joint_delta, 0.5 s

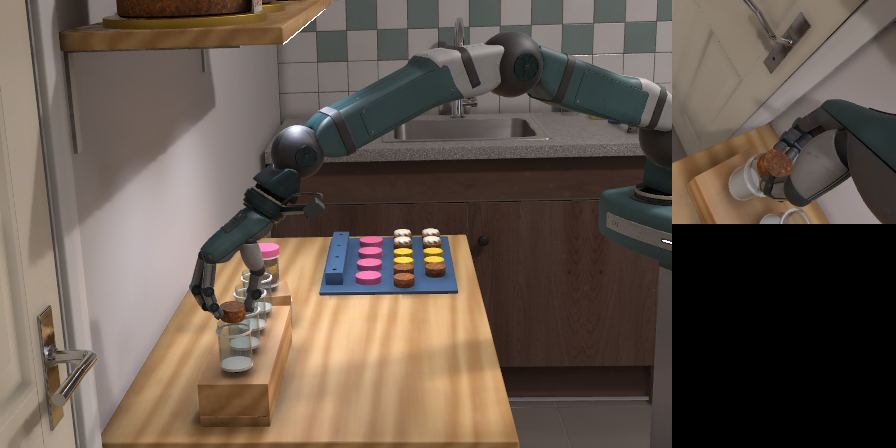R joints 4 60 52 31 0, 828 -36 168, 0 0 -100, 100 -6 0, 30, tips 16 24 124, 21 68 126, 4 68 125. Torso joints 696. Base. Camera 1238 1236 643, -40 -88 -26, -91 42 -3

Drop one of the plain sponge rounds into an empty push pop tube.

R500509502489500500t500499500i500501500m500501500 B500500500
